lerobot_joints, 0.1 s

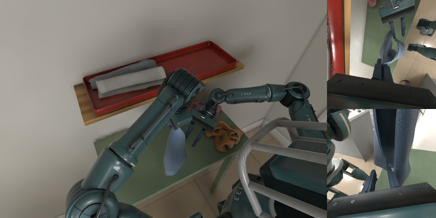R joints 103 32 -98 100 -27 54 -73, 377 49 183, -36 77 -53, 88 47 8, 30. L joints 145 36 -100 100 122 -97 -26, 391 135 351, 31 0 -95, -95 0 -31, 3. Torso joints 249. Base. Camera 53 316 836, 60 -29 -75, -44 -90 -1
{"right_j1.pos": 103.3, "right_j2.pos": 32.4, "right_j3.pos": -98.1, "right_j4.pos": 100.1, "right_j5.pos": -27.2, "right_j6.pos": 54.1, "right_j7.pos": -73.2, "right_grip.pos": 28, "left_j1.pos": 145.1, "left_j2.pos": 35.6, "left_j3.pos": -99.5, "left_j4.pos": 100.0, "left_j5.pos": 121.9, "left_j6.pos": -97.3, "left_j7.pos": -26.2, "left_grip.pos": 3, "t1.pos": 249.1, "forward.pos": 0.0, "left.pos": 0.0, "turn_left.pos": 0.0}

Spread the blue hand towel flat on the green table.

{"right_j1.pos": 103.3, "right_j2.pos": 32.4, "right_j3.pos": -98.1, "right_j4.pos": 100.1, "right_j5.pos": -27.2, "right_j6.pos": 54.1, "right_j7.pos": -73.2, "right_grip.pos": 28, "left_j1.pos": 145.1, "left_j2.pos": 35.6, "left_j3.pos": -99.5, "left_j4.pos": 100.0, "left_j5.pos": 121.9, "left_j6.pos": -97.3, "left_j7.pos": -26.3, "left_grip.pos": 3, "t1.pos": 249.1, "forward.pos": 0.0, "left.pos": 0.3, "turn_left.pos": 0.0}
